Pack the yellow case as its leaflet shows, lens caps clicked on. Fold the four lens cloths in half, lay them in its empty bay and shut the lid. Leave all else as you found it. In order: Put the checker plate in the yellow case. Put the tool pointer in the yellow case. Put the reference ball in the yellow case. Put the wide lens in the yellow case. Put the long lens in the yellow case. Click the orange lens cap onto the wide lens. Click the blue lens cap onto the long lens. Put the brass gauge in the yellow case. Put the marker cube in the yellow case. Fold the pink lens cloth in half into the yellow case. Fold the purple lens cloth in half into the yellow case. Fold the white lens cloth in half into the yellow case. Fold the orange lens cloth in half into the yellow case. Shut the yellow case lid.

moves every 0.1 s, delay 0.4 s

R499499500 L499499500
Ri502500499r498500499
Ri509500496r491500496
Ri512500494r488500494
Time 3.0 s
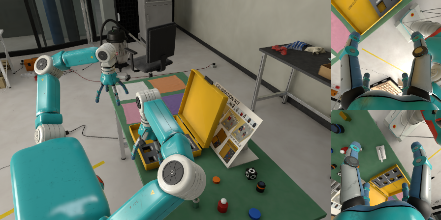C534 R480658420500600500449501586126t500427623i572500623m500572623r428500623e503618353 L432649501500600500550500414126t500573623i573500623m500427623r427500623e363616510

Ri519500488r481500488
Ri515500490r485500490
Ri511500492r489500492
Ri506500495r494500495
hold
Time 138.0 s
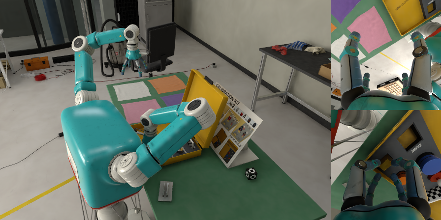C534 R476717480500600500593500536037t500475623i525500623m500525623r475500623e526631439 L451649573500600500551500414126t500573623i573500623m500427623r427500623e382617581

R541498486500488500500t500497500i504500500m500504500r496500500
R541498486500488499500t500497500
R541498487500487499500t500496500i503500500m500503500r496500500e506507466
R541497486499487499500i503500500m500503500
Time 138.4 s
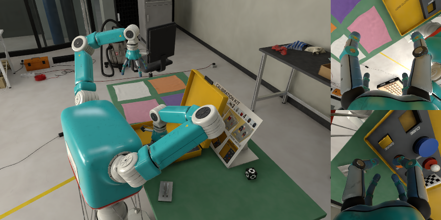C534 R489710476500600501588500548044t500471623i529500623m500529623r472500623e532631423 L451649573500600500551500414126t500573623i573500623m500427623r427500623e382617581

R541497486499488500500t500497500i503500500m500503500r496500500
R541498487500488500500t500497500i504500500m500504500r496500500
R542499488500487499500
R542499490500486499500
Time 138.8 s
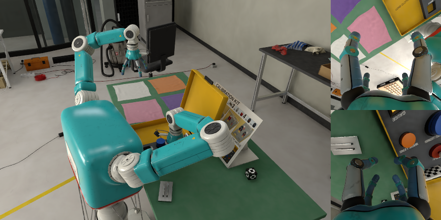C534 R507709470500600501577500563052t500468623i532500623m500532623r468500623e536635406 L451649573500600500551500414126t500573623i573500623m500427623r427500623e382617581

R542500492500485500500
R543501493500484500500
R542501494500483499500e501505493
R542501494500483499500
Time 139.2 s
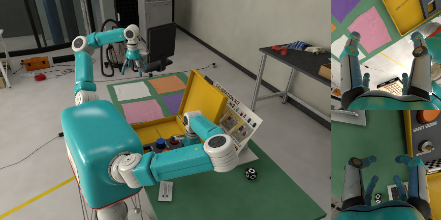C534 R523709465500600500566500575058t500464623i536500623m500536623r464500623e538639394 L451649573500600500551500414126t500573623i573500623m500427623r427500623e382617581

R543501495500483499500
R543502494500484499500
R543501494500484499500
R542501494500483500500
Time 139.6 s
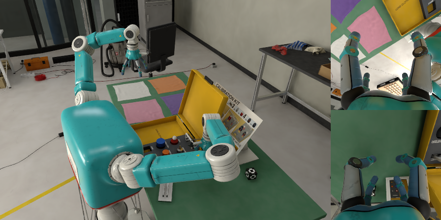C534 R543710461499600500545500589060t500464623i537500623m500537623r463500623e538643389 L451649573500600500551500414126t500573623i573500623m500427623r427500623e382617581

R542501495500483500500
R543501494500483499500
R542502494500484499500e504509514
R540502495500484499500e504508518
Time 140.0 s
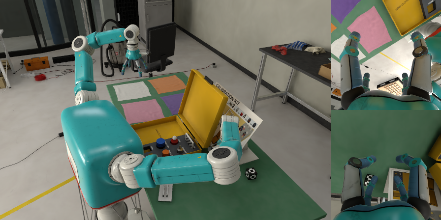C534 R562711458500600500523500597060t500464623i537500623m500537623r463500623e540647390 L451649573500600500551500414126t500573623i573500623m500427623r427500623e382617581

R538504497500484499500e504511521
R531508501500489499500e503512522
R523512505500495499500
R514512507
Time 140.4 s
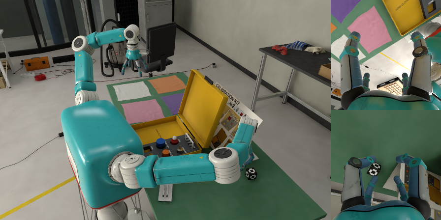C534 R578712456499600500501500600060t500464623i537500623m500537623r463500623e542651395 L451649573500600500551500414126t500573623i573500623m500427623r427500623e382617581

R508510506
R503504503
hold
hold
